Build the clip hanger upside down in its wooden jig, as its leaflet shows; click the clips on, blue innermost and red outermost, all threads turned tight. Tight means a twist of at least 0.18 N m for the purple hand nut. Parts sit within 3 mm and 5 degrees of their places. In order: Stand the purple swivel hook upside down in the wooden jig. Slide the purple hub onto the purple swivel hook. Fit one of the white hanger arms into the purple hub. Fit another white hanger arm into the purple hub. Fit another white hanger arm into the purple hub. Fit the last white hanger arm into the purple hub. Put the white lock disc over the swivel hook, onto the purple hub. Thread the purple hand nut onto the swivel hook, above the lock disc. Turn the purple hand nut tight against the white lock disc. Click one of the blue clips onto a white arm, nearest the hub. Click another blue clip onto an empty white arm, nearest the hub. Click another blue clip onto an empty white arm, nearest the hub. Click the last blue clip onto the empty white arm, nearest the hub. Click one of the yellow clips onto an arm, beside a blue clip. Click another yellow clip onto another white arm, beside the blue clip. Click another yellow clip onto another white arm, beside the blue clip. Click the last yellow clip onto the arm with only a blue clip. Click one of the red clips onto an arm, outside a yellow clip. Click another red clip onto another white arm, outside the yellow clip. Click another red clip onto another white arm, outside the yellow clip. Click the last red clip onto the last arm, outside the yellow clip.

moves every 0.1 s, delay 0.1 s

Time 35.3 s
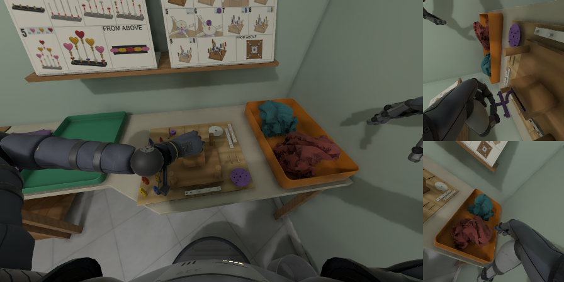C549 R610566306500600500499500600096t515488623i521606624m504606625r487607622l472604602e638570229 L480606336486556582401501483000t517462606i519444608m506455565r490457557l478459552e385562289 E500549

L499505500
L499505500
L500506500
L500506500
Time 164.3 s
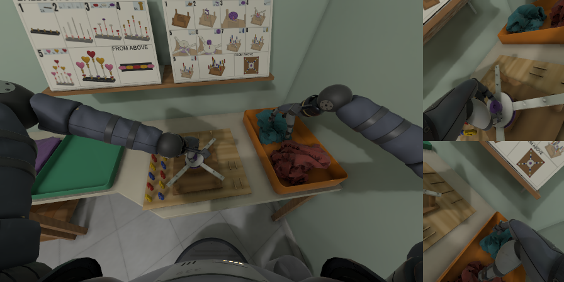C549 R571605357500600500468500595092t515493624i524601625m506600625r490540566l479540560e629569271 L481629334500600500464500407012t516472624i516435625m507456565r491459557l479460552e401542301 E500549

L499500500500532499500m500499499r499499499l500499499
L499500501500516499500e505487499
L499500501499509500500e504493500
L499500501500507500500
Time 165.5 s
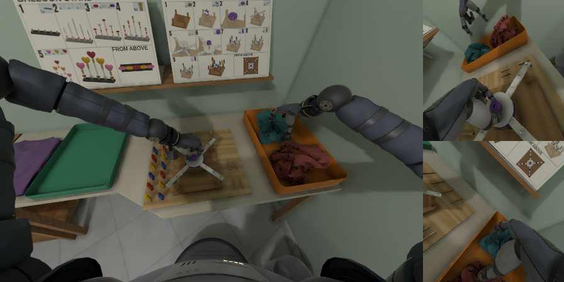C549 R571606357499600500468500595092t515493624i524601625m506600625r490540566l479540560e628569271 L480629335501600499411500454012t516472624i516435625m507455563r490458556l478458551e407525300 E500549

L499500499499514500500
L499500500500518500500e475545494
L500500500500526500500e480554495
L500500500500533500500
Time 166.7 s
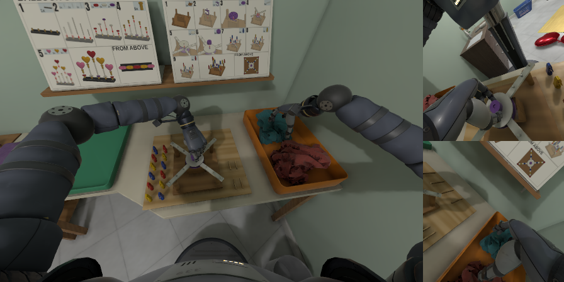C549 R571605357500600500468500595092t515493624i524601625m506600625r490540566l479540560e628569272 L481629335501600499456501590012t517472624i515434625m507455563r490457556l478458551e416561310 E500549

L500500500500542501500
L500500500500520502500
hold
L500500500501501501500t498488496
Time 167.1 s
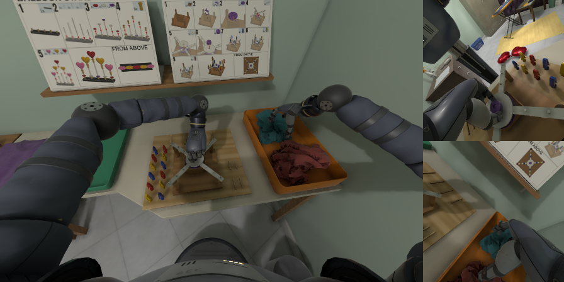C549 R571605357500600500468500595092t515493624i524601625m506600625r490540566l479540560e628569271 L481629334500600499512501599012t517472624i516434625m507455563r490457556l478458551e429561313 E500549

L500500500
Lt499494499i501507499
Lt501500500i500500501
Lt501501500i500498500
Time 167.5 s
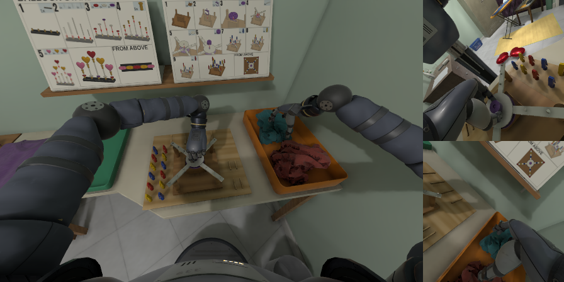C549 R571605357500600500468500595092t515493624i524601625m506600625r490540566l479540560e628569272 L481629335499600499513501599013t516473624i516434626m507455563r490457556l478458551e429561313 E500549

Lt500502500i500497499
Lt500503500i500496499
Lt500504500
hold
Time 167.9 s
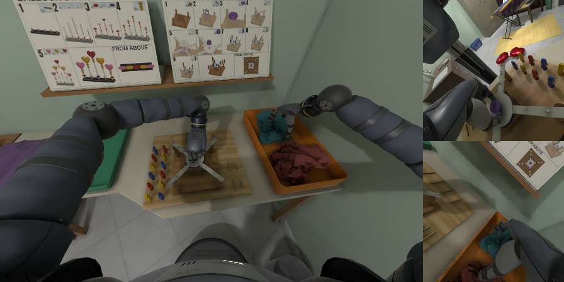C549 R571605357500600500468500595092t515493624i524601625m506600625r490540566l479540560e628569271 L481629335499600499513501599018t516475624i515430625m507455563r490457556l478458551e430561313 E500549

Lt500503500
L500500500500488500500t500501500e492496498
L500500500500466500500
L498500500500450500500m500500501
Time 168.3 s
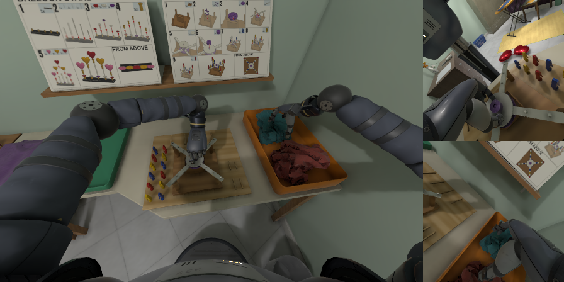C549 R571606357499600500468500595092t515493624i524601625m506600625r490540566l479540560e628569271 L481629335499600500499500600021t516478624i515429625m507455563r490457556l478458551e428560313 E500549

L497500500500445499500m500501505r500502504l500501501e453501486
L498500500500444499500t499500500m500501505
L499499500500444500500m500501504r500501504l500501501e451495478
L500499500500445500500m500500503r500500503l501501505
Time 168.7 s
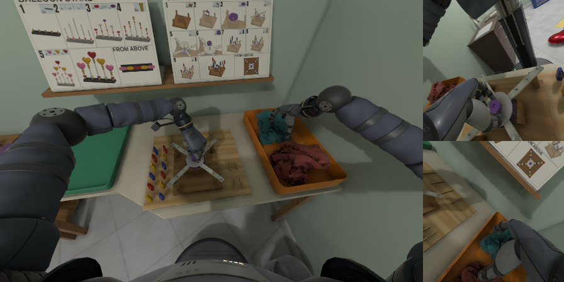C549 R571606357500600500468500595092t515493624i524601625m506600625r490540566l479540560e629569271 L481630335499600499426500568020t516478624i516429625m507456567r490459560l478459552e411561307 E500549

L500500500501446499500i500499500m500500503e462485478
L500499500501451499500m500500503r500500502
L499499499500461499500r500500502l500500502
L500500500500468499500e494472494
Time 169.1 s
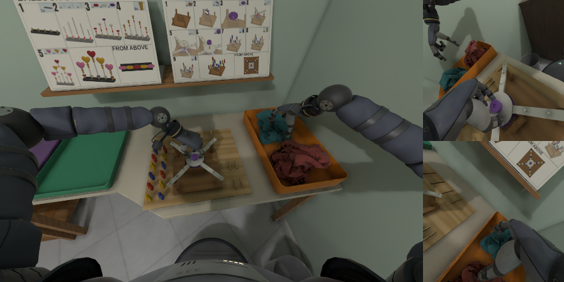C549 R571605357500600500468500595092t515493624i524601625m506600625r490540566l479540560e629569272 L481629335499600499400499499021t515478624i516428625m507456571r490459563l479460556e395554299 E500549

L501500500501471499500m500500502r500500502l500500502e506462500
L500499500501475500500i500499500m500500503r500501503l501501503
L500499498500479500500t500495500i500503500m500500501r500501501l501500501e508477501
L500500498499480500500t500491499i500508499m500500497r500500498l501500498
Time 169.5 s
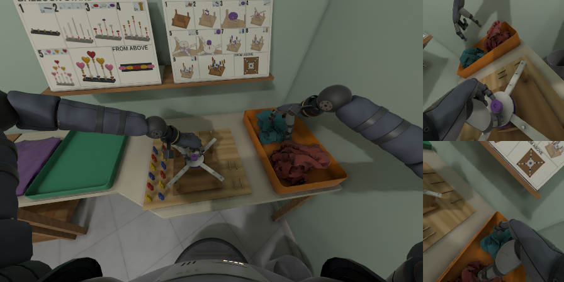C549 R571606357500600500468500595092t515493624i524601625m506600625r490540566l479540560e628569272 L480629335500600500408500460021t515478624i516428625m507456574r490460566l479461559e396540298 E500549

L499501499499480500500t500501500i499500500m500500501r500500501l500500501
L499500500500475500500r500500501l500500501
L500500500500467500500t500506501i500496501m500500502
L500500501501462500500t500502500
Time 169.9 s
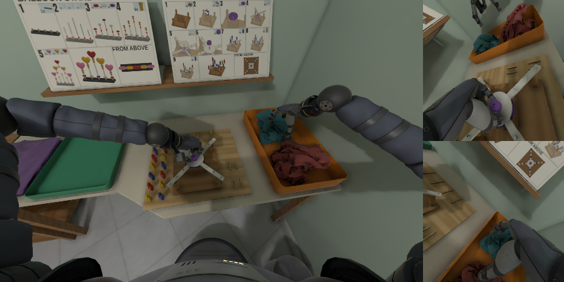C549 R571606357500600500468500595092t515493624i524601625m506600625r490540566l479540560e629569271 L480629334500600499428499431019t515477624i515429625m507457574r490460566l479461559e394543297 E500549

L500500501501455500500e513525511
L501500501500448500500
L501500501500445500500e538516524
L501500500500445501500i500501500
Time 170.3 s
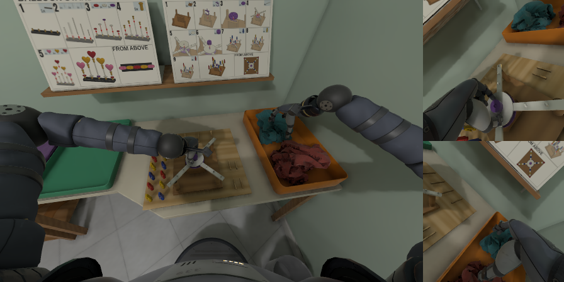C549 R571605357500600500468500595092t515493624i524601625m506600625r490540566l479540560e629569272 L480629335502600500490500400021t515478624i515427626m507456574r490460566l479461559e398555301 E500549

L501500499500445501500e548516522
L501501498500445501500e550512519
L501501499499445501500e549497516
Re501497499 L501500499499446501500e548481513
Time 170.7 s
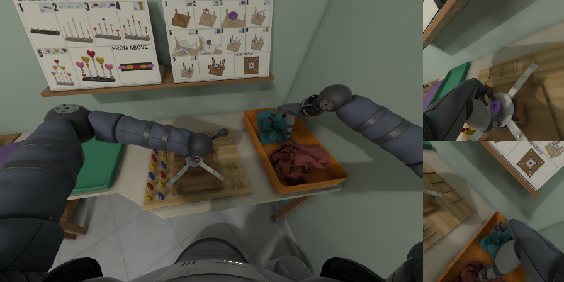C549 R571605357500600500468500595092t515493624i524601625m506600625r490540566l479540560e628569272 L481628334502600502566500425021t515478624i515428626m507457574r490460566l479461559e417560310 E500549

L501500499499463501500e533481508
L501500499499485501500
L499500500
hold
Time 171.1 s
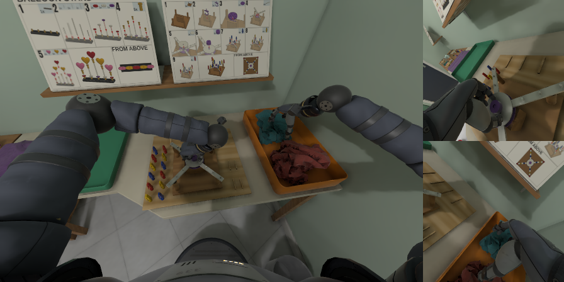C549 R571606357499600500468500595092t515493624i524601625m506600625r490540566l479540560e628568271 L481629334500600501592501461021t515478624i515428626m507457574r490460566l479461559e429555314 E500549

hold
hold
Lt500496500i500506499
hold
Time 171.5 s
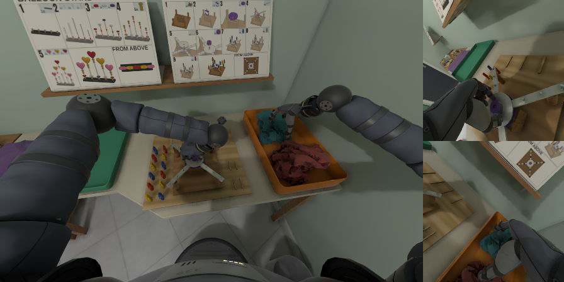C549 R571606357500600500468500595092t515493624i524601625m506600625r490540566l479540560e628568271 L481629334500600501592501460020t515478624i515428626m507457574r490460566l479461559e430555314 E500549

Lt500496500i500505500
Lt500501500i500499500
Lt500496499i500504499
Lt500491498i501509498m500500497r500500497l500500498
Lt501488497i502512497l501500497
Lm500500497r500500497
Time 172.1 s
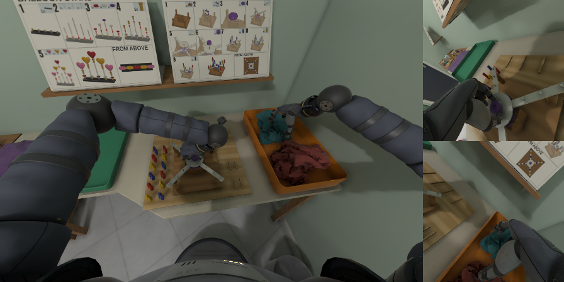C549 R571606357500600500468500595092t515493624i524601625m506600625r490540566l479540560e628568271 L481629334500600501592500460015t515474624i515433625m507456573r490460565l479461559e430555314 E500549

L500499500500508500500t501490498i501510498m500500497r500500497l501499497
L500499500500529500500t500494499i500506499m500500497r500500497
L499500500500546500500t500496500i500505499m500500497r500500497l500500498e474482494
L499500499500552500500t499496499m500500497r500499498l500500498
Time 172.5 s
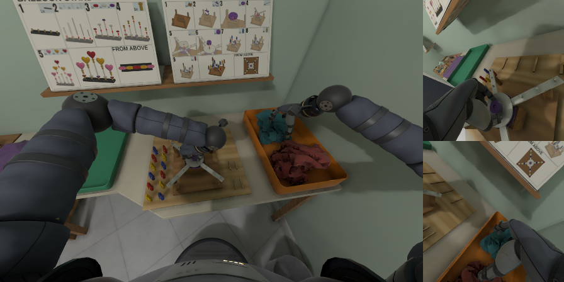C549 R571606357499600500468500595092t515493624i524601625m506600625r490540566l479540560e628568271 L481629334500600501582500443014t516474624i516434625m507456569r490460561l479460555e427554313 E500549

L499499499500553500500t499494499i501507498m500500497r500499498l500499498e461482487
L499499500500554499500t499493498i501508498r500499498e459481483
L499500500500554499500t499492498i501509498m500499498l500499499
L500499500500554499500t499490498i501510498m500499498r500499498l500499499e458486477
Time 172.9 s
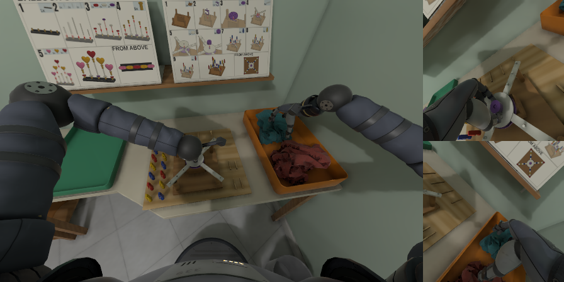C549 R571605357499600500467500595092t515493624i524601625m506600625r490540566l479540560e629568271 L481629335500600500518500402013t516473624i515434625m507456565r490459558l479459553e412545308 E500549

L499499500500553500500t499489497i502511497l500499499
L499500500500551500500e482477484
L500500500500546499500t499490498m500500499r499499499l500500499
L500500500500530499500
